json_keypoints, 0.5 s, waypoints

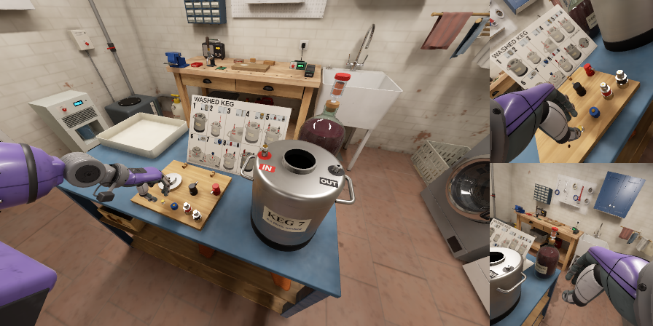R 436 -314 392, 17 32 -93, 97 10 21, 20, tips 15 29 125, 24 64 125, 6 64 125, -10 40 66. L 402 409 66, 0 0 -100, -93 37 0, 21, tips 15 -29 125, 24 -64 125, 6 -65 125, -10 -40 66. Base. Head 18 43. Camera 177 27 522, 70 23 -68, 32 -95 0
{"right": {"points": [414.9, -352.5, 503.7, 416.1, -316.1, 387.6, 455.0, -312.2, 396.2], "thumb": [15.4, 29.2, 124.6], "index": [23.7, 64.3, 125.2], "middle": [6.0, 64.3, 125.4], "ring": [-9.9, 40.3, 65.7]}, "left": {"points": [401.9, 409.2, 185.6, 383.3, 416.5, 65.5, 421.5, 401.5, 65.7], "thumb": [15.3, -28.6, 124.8], "index": [24.2, -64.3, 125.2], "middle": [6.4, -65.0, 125.4], "ring": [-9.8, -40.0, 65.8]}, "base": [0.0, 0.0, 0.000], "head": [0.322, 0.743]}

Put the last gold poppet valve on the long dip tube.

{"right": {"points": [414.7, -352.6, 503.7, 416.0, -316.2, 387.6, 454.8, -312.3, 396.2], "thumb": [15.4, 29.0, 124.6], "index": [23.5, 64.7, 125.5], "middle": [6.0, 64.2, 125.4], "ring": [-9.9, 40.3, 65.8]}, "left": {"points": [401.6, 408.8, 153.9, 383.0, 416.5, 33.8, 421.5, 401.4, 34.0], "thumb": [15.4, -28.4, 124.8], "ring": [-9.7, -40.2, 65.4]}, "base": [0.1, 0.0, 0.000]}
